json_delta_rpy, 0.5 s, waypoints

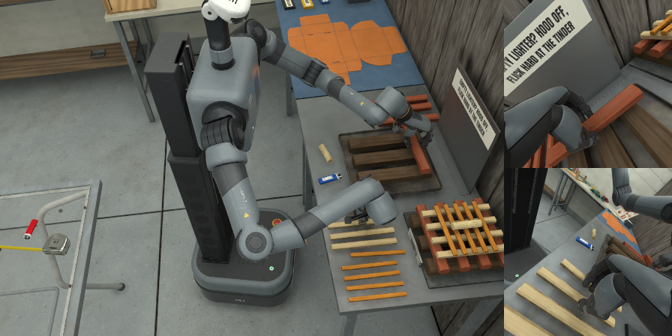R 471 -218 865, 0 0 -100, -21 98 0, 22, tips 17 27 124, 25 66 124, 6 66 125, -13 40 67. L 651 55 918, 1 -1 -100, -98 -18 -1, 23, tips 17 -27 123, 25 -67 125, 6 -66 125, -14 -42 56. Base. Camera 349 -1026 2100, -15 61 -77, 99 14 -9

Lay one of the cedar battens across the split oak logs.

{"right": {"position": {"x": 0.0, "y": 0.1, "z": 0.0}, "thumb": {"thumb_x": 0.2, "thumb_y": -0.3, "thumb_z": 0.0}, "index": {"index_x": -0.2, "index_y": -0.2, "index_z": 0.6}, "middle": {"middle_x": 0.0, "middle_y": 0.2, "middle_z": 0.1}, "ring": {"ring_x": 0.0, "ring_y": 0.0, "ring_z": -0.7}}, "left": {"position": {"x": 0.1, "y": -0.1, "z": -12.9}, "grip": 0.26, "thumb": {"thumb_x": -0.1, "thumb_y": 1.3, "thumb_z": 0.1}, "index": {"index_x": 0.0, "index_y": -1.3, "index_z": 0.1}, "middle": {"middle_x": 0.0, "middle_y": -1.2, "middle_z": 0.2}, "ring": {"ring_x": 0.1, "ring_y": 0.0, "ring_z": -0.1}}}
